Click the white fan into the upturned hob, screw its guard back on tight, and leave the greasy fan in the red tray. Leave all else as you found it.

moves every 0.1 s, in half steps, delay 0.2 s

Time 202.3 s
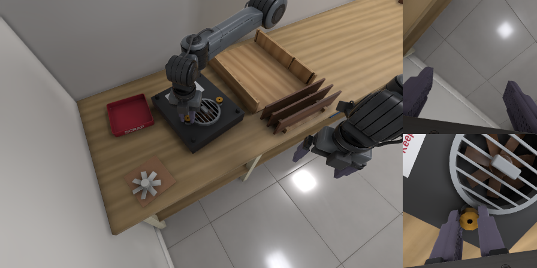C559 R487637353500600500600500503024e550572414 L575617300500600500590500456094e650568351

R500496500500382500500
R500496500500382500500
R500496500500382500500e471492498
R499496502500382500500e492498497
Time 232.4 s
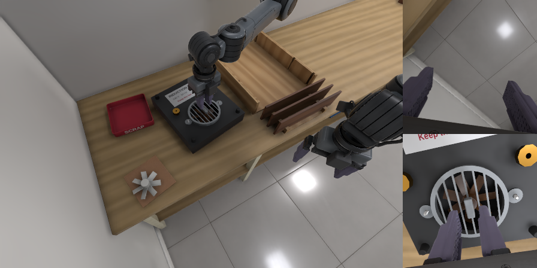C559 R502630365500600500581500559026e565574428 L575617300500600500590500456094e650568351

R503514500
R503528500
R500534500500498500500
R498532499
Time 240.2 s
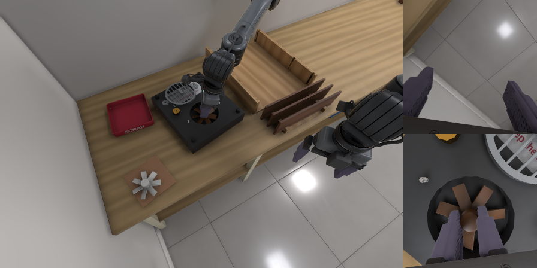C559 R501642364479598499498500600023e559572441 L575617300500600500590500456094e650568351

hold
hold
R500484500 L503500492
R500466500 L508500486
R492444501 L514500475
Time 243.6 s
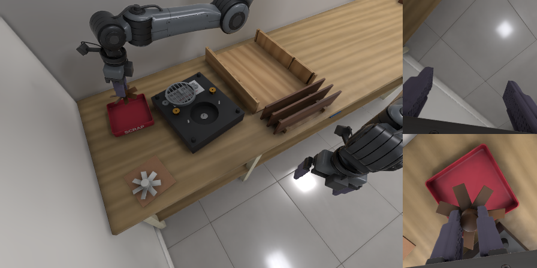C559 R430620370479598500498500600022e522576410 L579633292500600500590500456094e650582349

R500540500e500542500 L500542500e500542500
R499542502e500542500 L500542500e500542500
R500542500e500542500 L500542500e500542500
R500542500e500542500 L500542500e500542500
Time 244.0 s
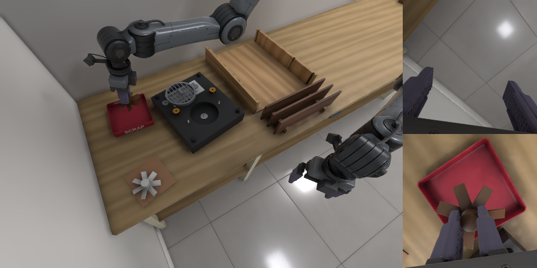C559 R430630369479598500498500600022e522585410 L579642292500600500590500456094e650592349

R500538500e500542500 L500538500e500542500
R500528500e498540499 L500528500e500542500
R500514500e498526499 L500516500e500528500
Re500508500
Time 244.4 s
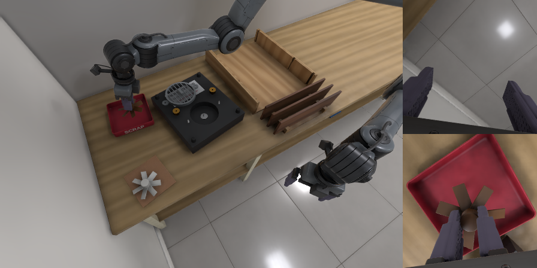C559 R431638369479598500498500600022e522595410 L579650292500600500590500456094e650601349

R498500499
hold
hold
hold
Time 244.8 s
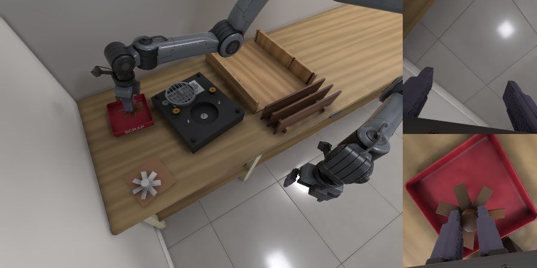C559 R430638369479598500498500600022e522596410 L579651292500600500590500456094e650602349

R498510506
R496520509
R494534511
R496544509
R498540506 L500500500
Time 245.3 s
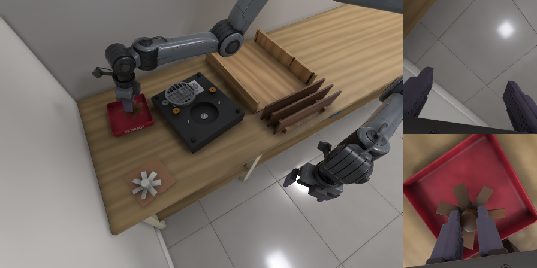C559 R430641371479598500498500600022e522596411 L579651292500600500590500456094e650602349

R499528502
R498516499
R498508499500500500513
hold
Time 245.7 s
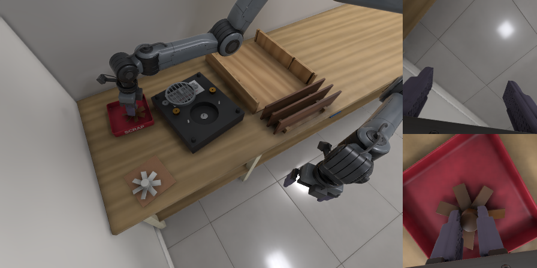C559 R429649372480598500498500600022e522596412 L579651292500600500590500456094e650602349

hold
hold
hold
hold
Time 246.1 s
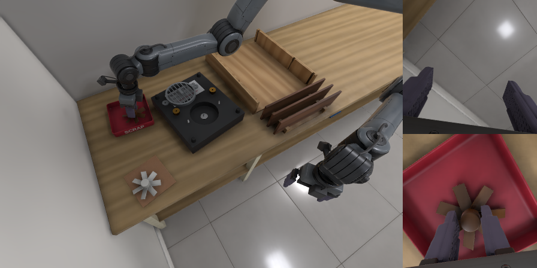C559 R429650372480598500498500600035e522596411 L579651292500600500590500456094e650602349

R500484500
R502470497
R505460484
R512458464
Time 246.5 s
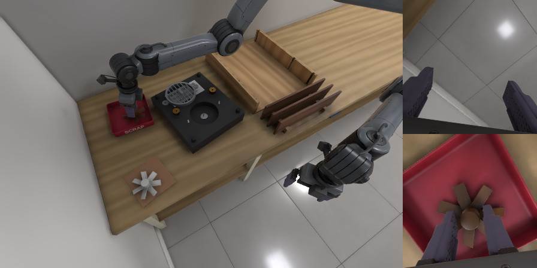C559 R429646371479598500498500600035e522596411 L579651292500600500590500456094e650602349

R522472431
R532490401500502500500
R541496383
R542496376
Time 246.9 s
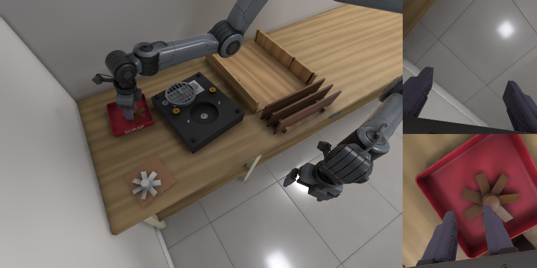C559 R435640354479598500499500600035e521594406 L579651292500600500590500456094e650602349

R541496373
R543494372
R543494372
R543496374
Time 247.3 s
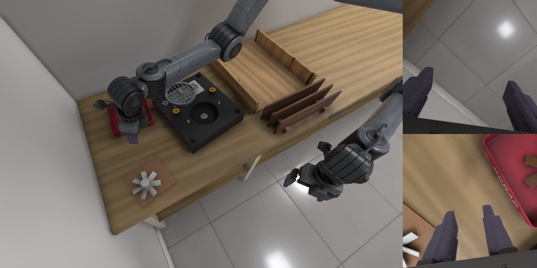C559 R443639329479598500499500600035e519589393 L579651292500600500590500456094e650602349

R540496385e503448417
R535496398e506444419
R524496425
R514498455
